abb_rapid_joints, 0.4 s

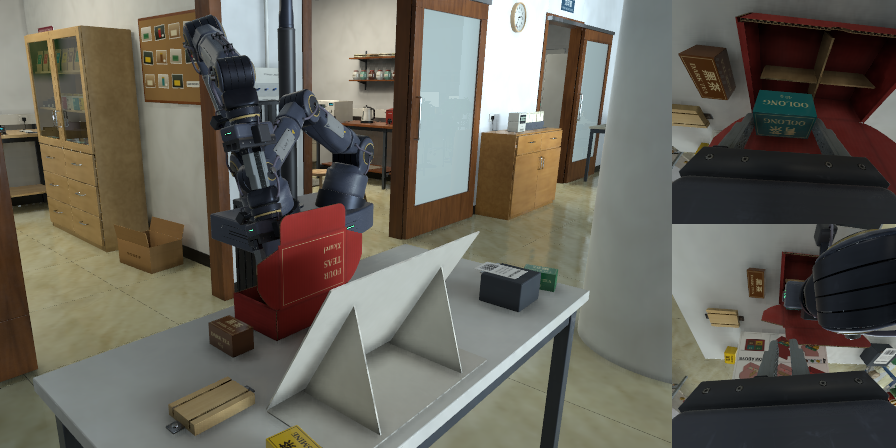R joints 17 -10 -11 108 -11 61 -37, 337 -410 343, 25 5 -97, -17 98 0, 16. L joints -79 84 -21 53 -7 56 75, 338 -352 133, 38 -1 -93, 0 100 -1, 83. Torso joints 580. Base. Camera 1168 -1071 538, -66 71 -26, 73 68 1
T_ROB_R: MoveAbsJ [17.1,-9.9,-10.6,107.8,-11.0,61.0,-36.9], vmax, fine, tool0;
T_ROB_R: g_MoveTo 15.7;
T_ROB_L: MoveAbsJ [-78.7,84.5,-20.8,52.6,-7.0,56.0,75.0], vmax, fine, tool0;
T_ROB_L: g_MoveTo 83.2;
Set_torso [579.9];
Set_base [0.0,0.0,0.0];

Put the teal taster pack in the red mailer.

T_ROB_R: MoveAbsJ [17.1,-9.8,-10.7,107.8,-10.9,61.1,-37.0], vmax, fine, tool0;
T_ROB_L: MoveAbsJ [-78.6,85.6,-20.8,52.3,-7.0,55.1,75.3], vmax, fine, tool0;
T_ROB_L: g_MoveTo 77.3;
